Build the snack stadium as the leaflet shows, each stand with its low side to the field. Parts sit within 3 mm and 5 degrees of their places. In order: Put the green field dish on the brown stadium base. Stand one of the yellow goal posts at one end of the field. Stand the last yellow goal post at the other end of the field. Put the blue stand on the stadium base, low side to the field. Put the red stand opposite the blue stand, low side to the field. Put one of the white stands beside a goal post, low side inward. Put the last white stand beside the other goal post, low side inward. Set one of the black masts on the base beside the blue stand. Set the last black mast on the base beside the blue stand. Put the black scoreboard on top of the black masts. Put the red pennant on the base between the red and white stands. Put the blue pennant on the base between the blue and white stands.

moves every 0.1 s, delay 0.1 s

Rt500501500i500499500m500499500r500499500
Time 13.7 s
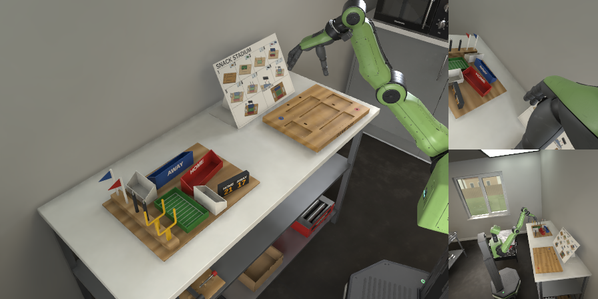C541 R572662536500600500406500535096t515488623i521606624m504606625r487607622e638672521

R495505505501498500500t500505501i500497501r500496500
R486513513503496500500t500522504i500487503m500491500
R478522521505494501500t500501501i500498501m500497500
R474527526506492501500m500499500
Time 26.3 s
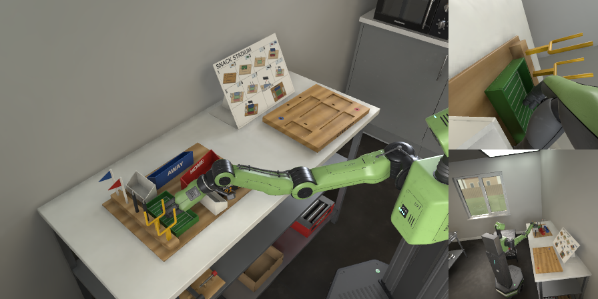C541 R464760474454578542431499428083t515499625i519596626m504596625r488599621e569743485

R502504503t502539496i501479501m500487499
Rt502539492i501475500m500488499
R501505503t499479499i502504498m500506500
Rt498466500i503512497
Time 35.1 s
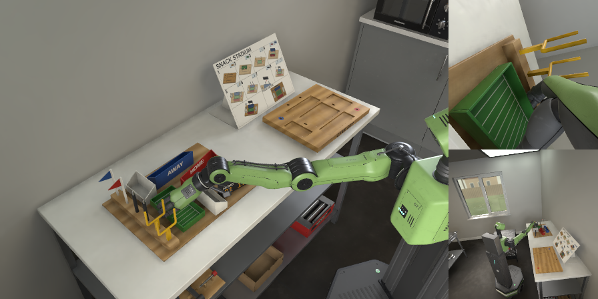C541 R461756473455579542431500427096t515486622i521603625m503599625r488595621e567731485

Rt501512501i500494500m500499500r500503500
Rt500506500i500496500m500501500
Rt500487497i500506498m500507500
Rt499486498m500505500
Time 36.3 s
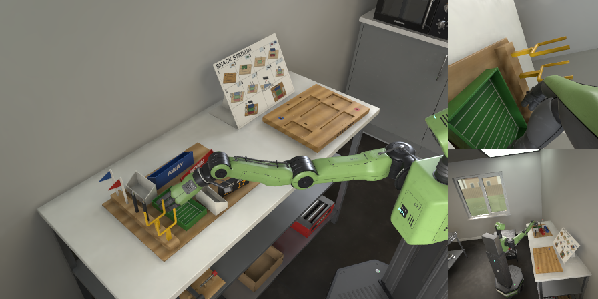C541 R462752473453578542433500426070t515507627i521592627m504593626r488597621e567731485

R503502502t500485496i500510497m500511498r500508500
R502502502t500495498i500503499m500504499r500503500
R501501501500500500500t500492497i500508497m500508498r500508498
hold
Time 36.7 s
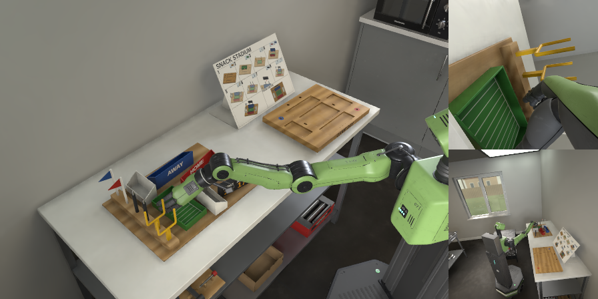C541 R462753474452576543434501425096t515490623i521602625m504605625r487605622e568736485

hold
hold
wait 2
R500503500
R500508500
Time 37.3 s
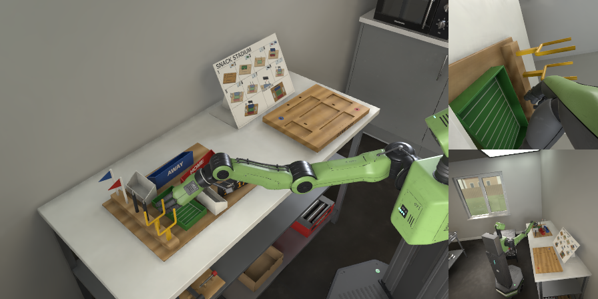C541 R462753474452576544434501425096t515484621i521607624m504610624r487610620e568736485

R500512500
R500513500500500500500
R500511500
R500509500
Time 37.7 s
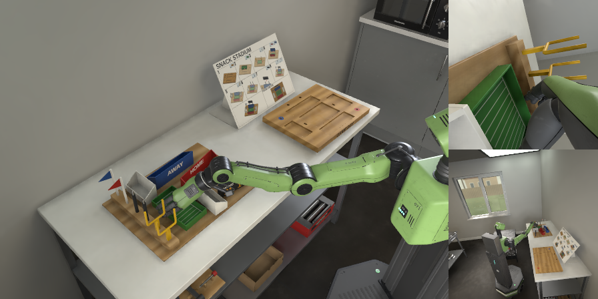C541 R462757474452576544434501425096t515484621i521607624m504610624r487610620e568739485

R500505500
Ri500503498
R500501500500500500500t501501500i500504498
Ri501504497
Rt501502501i501501499m500498501r500499501
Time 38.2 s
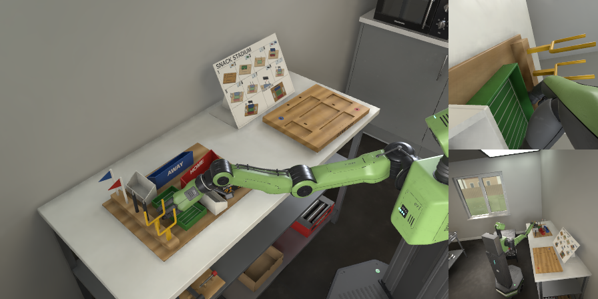C541 R462759474452576544434501425096t515484621i520608623m504610624r487610620e568741485

R500501500t500501500i501498501m500490502r500490502
Rm500488501r500488502
Rt500503501i500498501m500502500r500494501
Rt501511503i500493502m500504500
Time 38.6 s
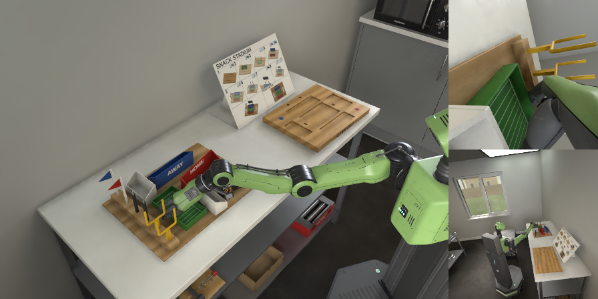C541 R462759474452576544434501425096t514484621i521607624m504600625r487600622e568741485

Rt501520504i500488503m500501500
Rt501524505i500487504m500495501
Ri500486504
Rt502520504i500484505m500497501r500499500
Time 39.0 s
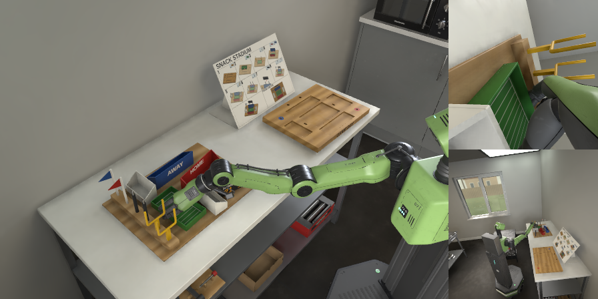C541 R462759474452576544434501425096t514490623i521607624m504602625r487601622e568741485

Ri499482505
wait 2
R500500500
R500497500t504523504i500484504m500499500
R499494500
R499492500
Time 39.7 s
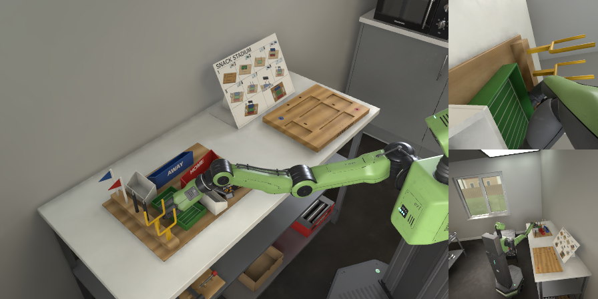C541 R463759474452576544434501425096t514488623i521606624m504601626r487600622e568741485

R500490500
R501490500
R501484500
R500475499t500521503m500498500
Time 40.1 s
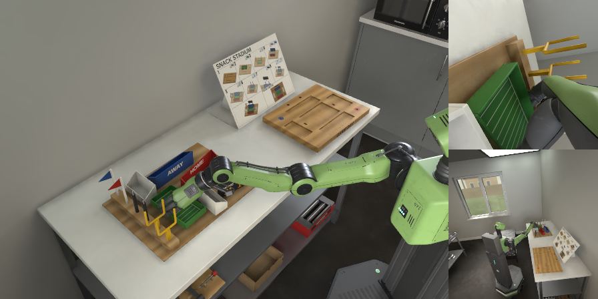C541 R462756474452576544434501425096t516488623i521606624m504602626r487600622e568738485

R500468499
R501466500500499500500
R502468507499501500500
R503472516498504499500
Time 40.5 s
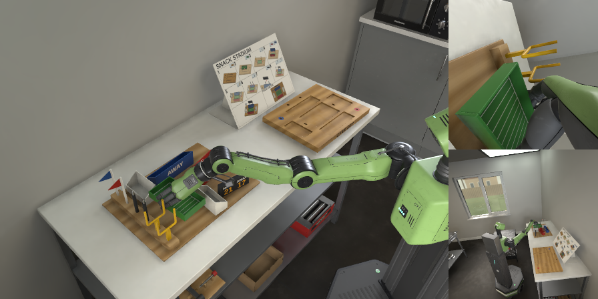C541 R462744474452576543434501425096t516489623i521606624m504602626r487600622e567728485

R505479530496507497500t499520503i499482504
R508486542496510496500
R512491548495512496500
R514492550495513496500
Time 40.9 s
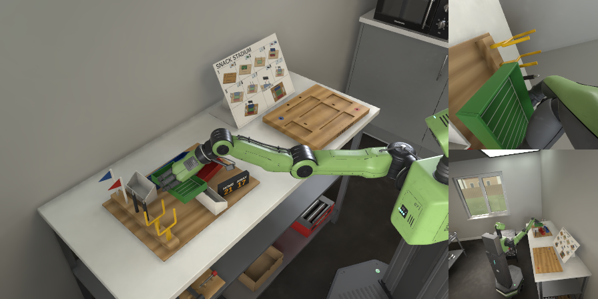C541 R464735486458580544427500431096t515489623i521605624m504602626r487600622e567722490

R517491549495513496500
R519491548496513497500
R522491547496513497500
R524492546496514497500
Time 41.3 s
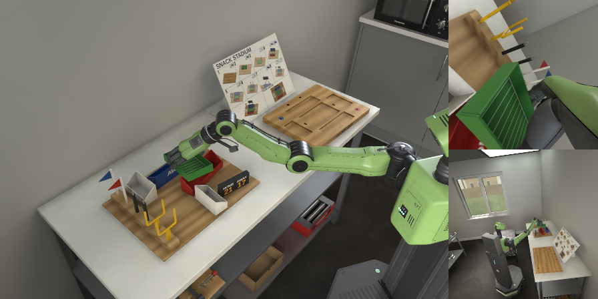C541 R471732506471585545416500446096t515489623i521605624m504602626r487600622e566726500

R527491545496514497500
R529491544496514497500
R530492541496514497500
R532492539496514497500
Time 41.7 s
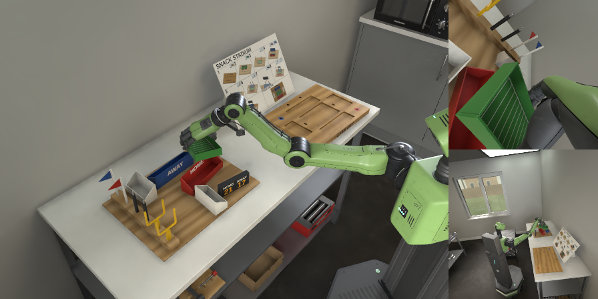C541 R482728526484588544407501464096t515489623i521605624m504602626r487600622e567729510

R535491537496514497500
R537491536497515498500
R535492531497513498500
R530494525498511498500
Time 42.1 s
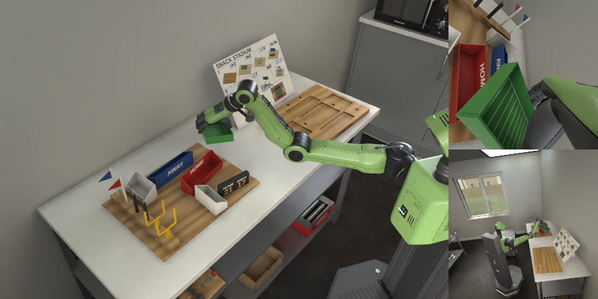C541 R497725541496591541401502485096t515489623i521605624m504602626r487600622e570732520

R520496515499508499500
R509498506t499519503m500496500
hold
hold
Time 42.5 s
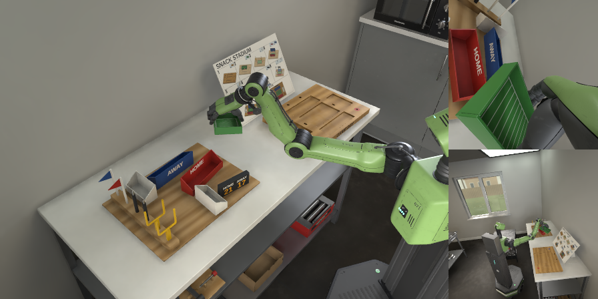C541 R505723549502592539400503496096t515489623i521605624m504602626r487600622e571734526

hold
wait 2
R501500500
hold
hold
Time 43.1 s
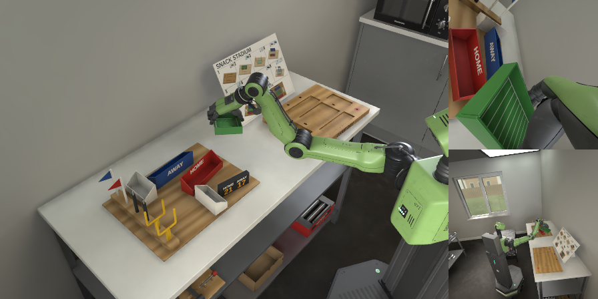C541 R505723549502592539400504496096t514489623i521604624m504602625r487600622e571734526

hold
R502510507500503498500
R505523516500507497500t501519503m500497501
R509533524501511496500
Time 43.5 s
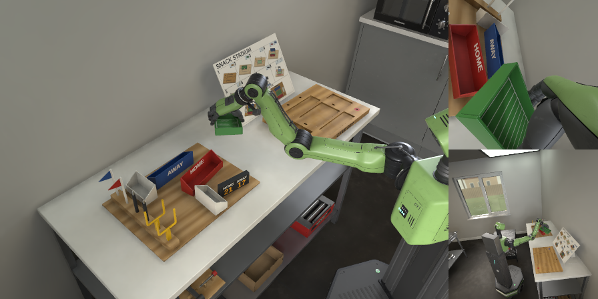C541 R506726551505592539400506499096t514489623i521604624m504602625r487600622e572735527

R512536527502512496500
R513532525502511496500
R512526521502509497500
R508515513502506498500
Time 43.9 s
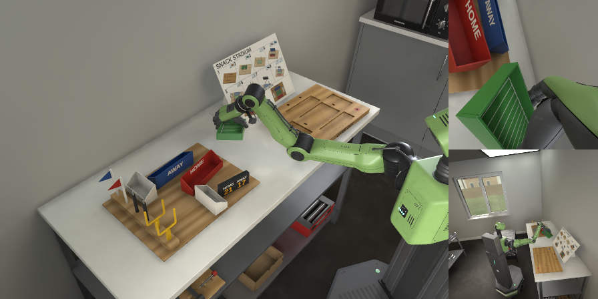C541 R511740562516590540402511516096t515489623i521604624m504602626r487600622e576744534

hold
hold
hold
hold
